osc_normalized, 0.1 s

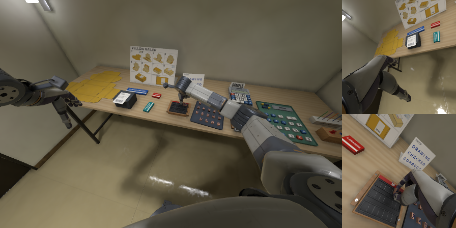R 697 -254 56, -1 0 -100, 87 -49 0, 5, tips 15 31 124, 16 58 125, 6 44 63, -10 42 56, -22 42 51. L 518 260 257, 0 0 -100, -100 0 0, 96, tips 15 12 123, 21 -106 124, 4 -106 125, -13 -107 122, -28 -104 102. Base. Camera 127 -21 573, 66 -18 -73, -26 -96 0

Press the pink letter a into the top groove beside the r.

[0.000, 0.000, 0.000, 0.000, 0.000, 0.000, 1.00, 0.000, 0.000, 0.000, 0.000, 0.000, 0.000, 0.000, 0.000, 0.000, 0.000, 0.000, 0.000, 0.000, 0.000, 0.000, 0.000, 0.000, 0.000, 0.000, 0.000, 0.000, -1.00, 0.000, 0.000, 0.000, 0.000, 0.000, 0.000, 0.000, 0.000, 0.000, 0.000, 0.000, 0.000, 0.000, 0.000, 0.000, 0.000, 0.000, 0.000]
